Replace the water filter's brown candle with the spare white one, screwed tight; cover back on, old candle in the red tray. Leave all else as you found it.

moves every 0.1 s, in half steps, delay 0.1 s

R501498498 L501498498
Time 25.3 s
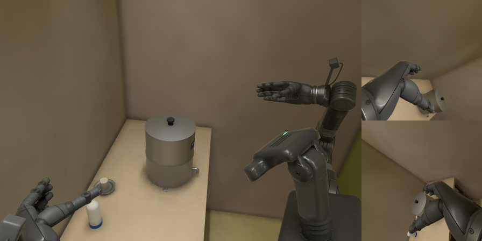C533 R578600458402513485488520597096t515488623i521606624m504606625r487607622l472604602e645660467 L453600344533509594593481469096t515512623i521394624m504394625r487393622l472396602e483662265

R503492497 L503490497
R507478496501500502500e500484500 L507476496501500502500e504482501
R509462495e501470498 L509458495e513464501
R511448495e505456495 L511444493e519448501
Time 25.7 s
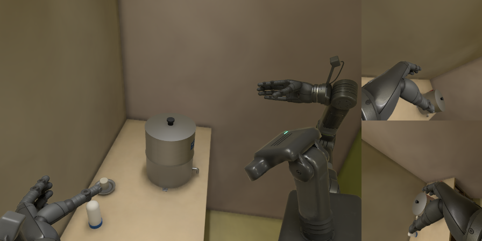C533 R579596457402512485488520597096t515488623i521606624m504606625r487607622l472604602e645657467 L454595344533509594593482469096t515512623i521394624m504394625r487393622l472396602e484658265

R507444494e509448494 L507440494501500502500e519442503
R501440498500500500500e511444493 L501438498e516438504
R498446499e511448493 L498446501e516444504
R500452500e511456493 L498456501e517450502
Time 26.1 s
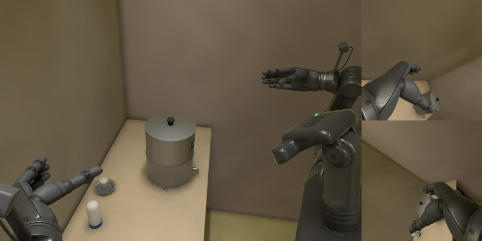C533 R580585457402512485487520597096t515488623i521606624m504606625r487607622l472604602e647646466 L455583343533509594593483469096t515512623i521394624m504394625r487393622l472396602e488646266

R499454498e509458494 L500456500e517452502
R499454498e509458494 L502454499e517450502
R500456500e507458494 L500458500e517452502
R500456500e507458494 L498458499499500498500e515452502
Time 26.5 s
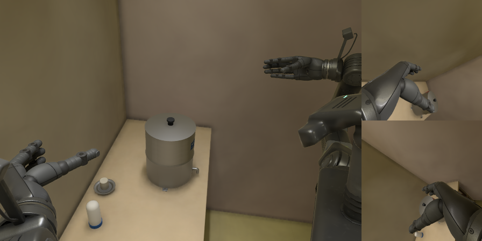C533 R579576457402512485487520597096t515488623i521606624m504606625r487607622l472604602e649637465 L455574344533509594593483469096t515512623i521394624m504394625r487393622l472396602e491636266

R498458501e505460495 L498460499e513456503
R498460499e505460495 L496464501e512458505
R496468501499500498500e499468496 L496472501e514466505
R496480501e493480496 L496482501499498498500e514476505
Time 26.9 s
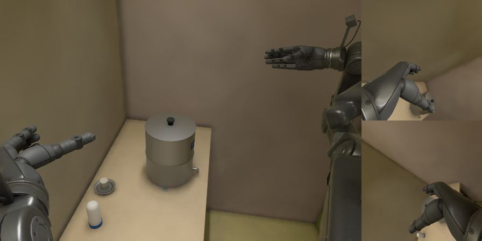C533 R579568457402512485488520597096t515488623i521606624m504606625r487607622l472604602e650629464 L454567344534509594593482468096t515512623i521394624m504394625r487393622l472396602e494627267

R496492501e491494498 L496496499
R498500499 L498502501
hold
hold
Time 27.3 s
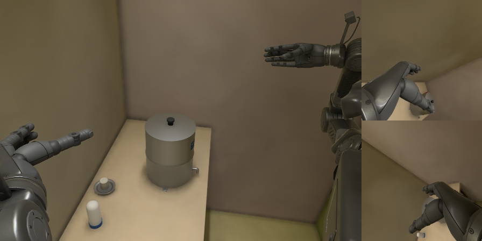C533 R578568458402513485488521597096t515488623i521606624m504606625r487607622l472604602e648629463 L453568344533509594593481469096t515512623i521394624m504394625r487393622l472396602e495626267

hold
hold
B507500500
B520500500
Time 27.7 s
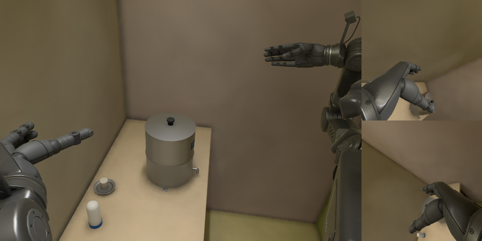C533 R578567458402512485488520597096t515488623i521606624m504606625r487607622l472604602e648629464 L453567344533509594593481469096t515512623i521394624m504394625r487393622l472396602e494626268

B535500500
B541499500
B537499499
B524500499
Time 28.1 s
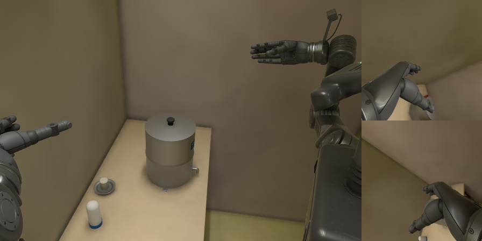C533 R563568465402513485488521597096t515488623i521606624m504606625r487607622l472604602e635629471 L438568352533509594593480469096t515512623i521394624m504394625r487393622l472396602e481626275

B509498502
B502489508
B502475515
B507462523
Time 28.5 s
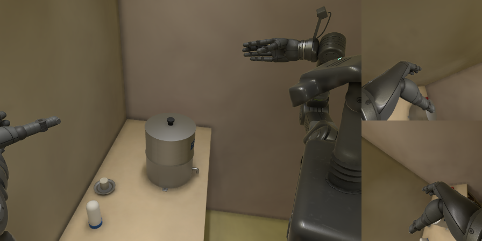C533 R562566466402512483486519597096t515488623i521606624m504606625r487607622l472604602e632629476 L440566350531508595594482471096t515512623i521394624m504394625r487393622l472396602e482626277

B511452530
B515445535
B516439538
B516438539
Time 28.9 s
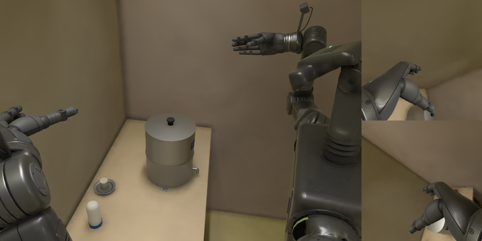C533 R554568488404513474477521595096t515488623i521606624m504606625r487607622l472604602e623629501 L443567361522509597596481480096t515512623i521394624m504394625r487393622l472396602e492626289

B514440537
B513445535
B511453530
B509463524
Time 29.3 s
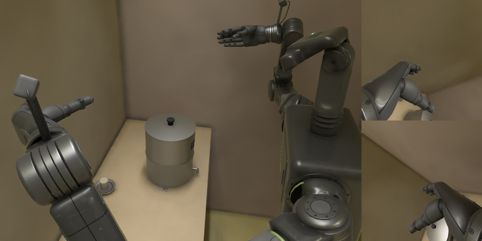C533 R545568507407512464467521592096t515488623i521606624m504606625r487607622l472604602e612629526 L447567370512510599598481490096t515512623i521394624m504394625r487393622l472396602e503626302

B506474516
B503487508
hold
hold
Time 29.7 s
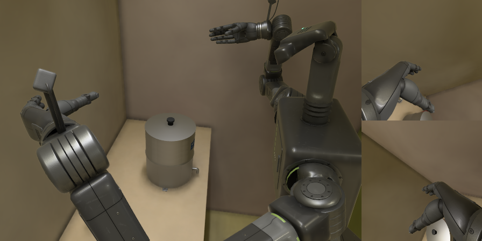C533 R541568512409513462465521591096t515488623i521606624m504606625r487607622l472604602e609628534 L447567372509509599598481493096t515512623i521394624m504394625r487393622l472396602e506626306

hold
hold
hold
hold
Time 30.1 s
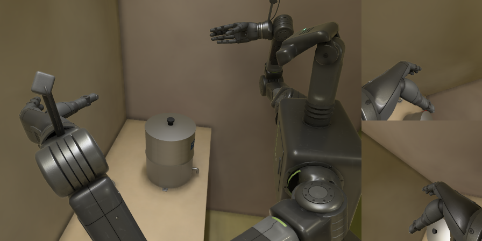C533 R541568511408513462465521591096t515488623i521606624m504606625r487607622l472604602e609629534 L448567371509509599598481493096t515512623i521394624m504394625r487393622l472396602e506626306

hold
hold
R495502497502498499500t500501501i500499501m500498500r500498500l500499501 L502504506498506507500t500499500i500501500m500502500r500502500l500501501
R487508499506496498500t500507501i500493501m500493500r500493500l500495503 L505508517495512514500t500493501i500507501m500507500r500507500l500505503
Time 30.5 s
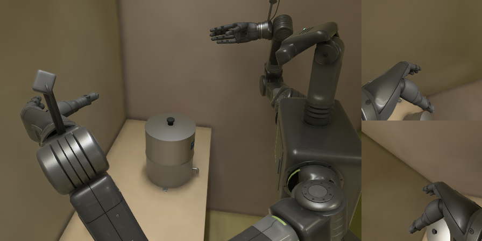C533 R541568511409513461464520591096t515488623i521605624m504606625r487606622l472604602e608629534 L448567372510510599598483492096t515512623i521395624m504394625r487394622l472396602e506626307

R475516500509492495500t500512501i500488501m500488500r500488500l500492504 L506516531493520521500t500489501i500512501m500512500r500512500l500508504
R465522501512488492500t500515501i500486500m500488500r500488500l501492504 L506518538492524525500t500485501i500514501m500512500r500512500l501508504
R457526501516486491500t500513500i500488500m500488500r500488500l501492504 L507522542493526529500t500487500i500512500m500512500r500512500l501508504
R451530501519486493500t500512500i500488500m500488500r500488500l500492503 L509520541493526529500t500488500i500511500m500512500r500512500l500508503
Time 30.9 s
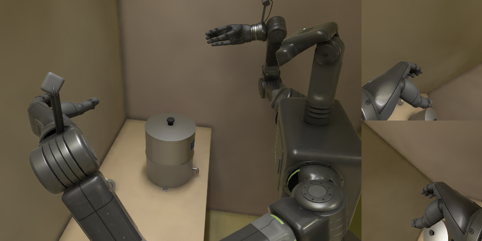C533 R535572511412520456458514590070t515505624i521589625m504591625r488591622l473594607e608632533 L449571379523518596597498477071t515496624i521411626m504409625r488409622l473406607e504629312

R447536502521484492500t500506500i500495500m500490500r500495500l500490502 L511520541493526529500t500489500i500510500m500512500r500512500l500510502
R443538503520482490500t500505500i500496500m500495500r500495500 L511520542491526527500t500494500i500505500m500505500r500505500
R441540506520482490500t500504500m500500499l500496500 L511522542491526527500t500497500i500504500m500505500r500504500l500505500
R439544506521484492500t501514499i500493500m500498500r500497500 L514522544491526529500t500498500m500501500l500504500
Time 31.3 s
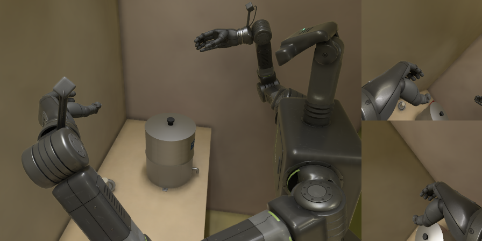C533 R523581512420533450448505585055t515513624i521582625m504582625r488583622l473584609e607634532 L452577388536529589590515459051t515486624i521420626m504419625r488419622l473416609e501630319

R438546508523484494500t500502500i500498500m500499500 L514524546491526529500t501487498i500508499m500505499
R438546508523484492500t500497500i500501500 L517524547491526529500t500499500i500501500m500501500
R441544510523484492500 L517524549491526529500i500498500
R445544511523484494500 L519524549493526529500
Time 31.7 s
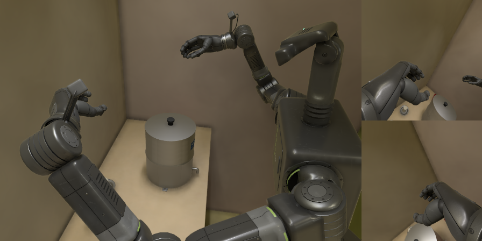C533 R510592514428545447439495579052t515514624i521580625m504581625r488582622l472584609e608633533 L455583397544542579576529442045t515483624i521423625m504422625r488421622l473419609e499630327

R447544510523486494500t500498500 L521524548493526529500
R449542510525486493500 L522526550491526529500
R455538510525488493500 L522526552492524531500
R463536510525488493500e508456508 L525528553494524531500
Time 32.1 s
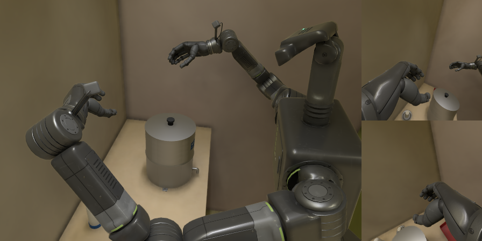C533 R500601517437558449430486570053t515513624i521581625m504581625r488582622l472584609e608628534 L459589407547556568557539428048t515485624i521422625m504422625r488421622l473419609e497629335

R469532508525488493500 L527530555493524529500
R475530507528490495500 L529530554491524529500
R479526506528490495500 L530530556492524531500
R480526503525490493500 L530530558494524531500
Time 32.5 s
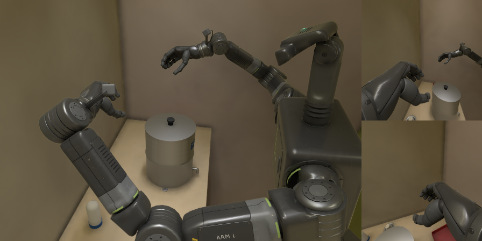C533 R494609519444570456424477561053t515513624i521581625m504581625r488582622l472584609e608622535 L464596419545569557535545418048t515485624i521422625m504422625r488421622l473419609e497628343

R483522505525490493500 L533532560494524531500
R486524502527492493500 L535532561492522531500
R492520500527492493500 L540532562492522533500
R496518499527492493500 L540532562494522533500
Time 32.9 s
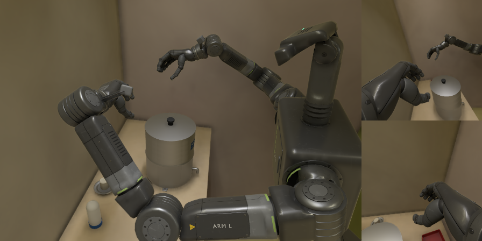C533 R491615521450580466419471551053t515513624i521581625m504581625r488582622l472584609e602624535 L471603432537581546511545411048t515485624i521422625m504422625r488421622l473419609e497628352

R498514499527490493500 L541534561494522533500
R498514499527490493500 L542534563494522533500
R499512498527492493500 L544534563494520533500
R501514496527492493500 L546534564494520533500
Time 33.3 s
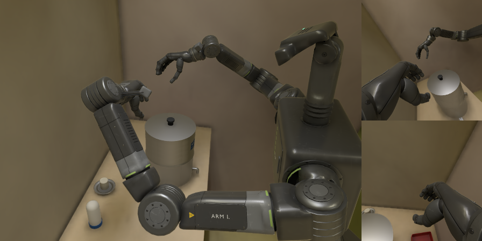C533 R491618522456587479414467540053t515513624i521581625m504581625r488582622l472584609e599625535 L479611445523590537487541410048t515485624i521422625m504422625r488421622l473419609e498628360

R503512495527492493500 L546532564492520533500
R503510495527490493500 L546532564492520533500e507488542
R505510495527490491500 L548532564495520535500e503480528
R507510494527492493500 L548532564495520535500e501472520
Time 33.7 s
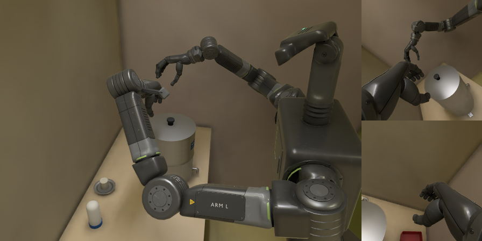C533 R491622522463592493410466528053t515513624i521581625m504581625r488582622l472584609e597625535 L487618458506595530465531411048t515485624i521421625m504422625r488421622l473419609e499626367

R508510492527492493500 L550532563495520535500e499464521
R508508492527492493500 L550532561494520533500e500458525
R507508494525492491500 L547530560496518530500e503454528
R507506494523492492500 L544526554496516530500e507454527
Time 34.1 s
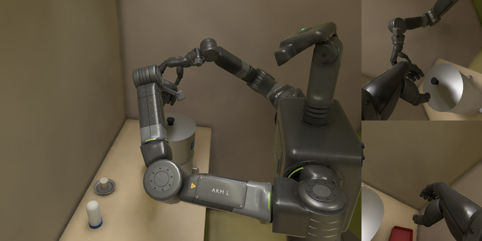C533 R493624522468594508407467516053t515513624i521581625m504581625r488582622l472584609e596625535 L496625471488596527448517416048t515485624i521421625m504422625r488421622l473419609e499618372

R507506494521494494500 L536520540498512523500e506464523
R506504492517496495500 L523514525498510515500e506476515
R505500495510498497500 L511506509500504508500
R501498496
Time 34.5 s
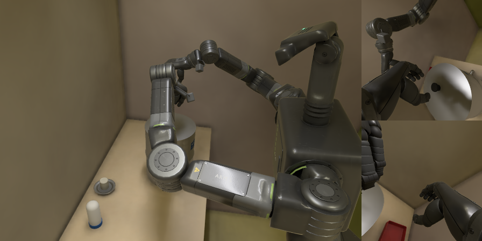C533 R494625521471594518405469510053t515513624i521581625m504581625r488582622l472584609e595625535 L501629477478594526440508420048t515485624i521421625m504422625r488421622l473419609e500612375

hold
L501496498
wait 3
R503494495 L503496495
hold
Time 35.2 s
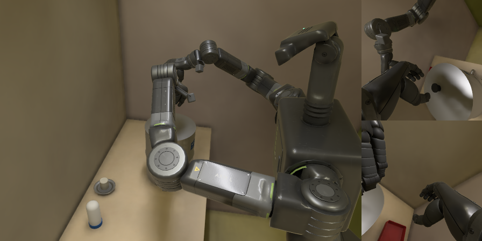C533 R494625521471594518405469510053t515513624i521581625m504581625r488582622l472584609e595625535 L501629477478594526441508420048t515485624i521421625m504422625r488421622l473419609e500613375

L503496497
hold
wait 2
L501504498
L499514498e499498498
